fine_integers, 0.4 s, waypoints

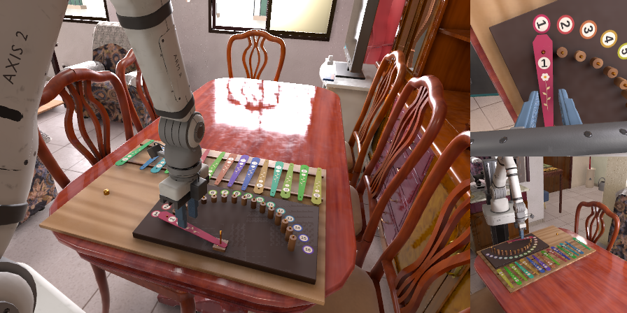R 442 70 63, 0 0 -100, 100 2 0, 28. Base. Camera 76 -258 513, 75 43 -51, 51 -86 3
44221,6987,6298,-21946,-22441,-36,2848,0,0,0

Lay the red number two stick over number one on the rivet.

50605,11015,10145,-16038,-26996,-55,2848,-14,0,1
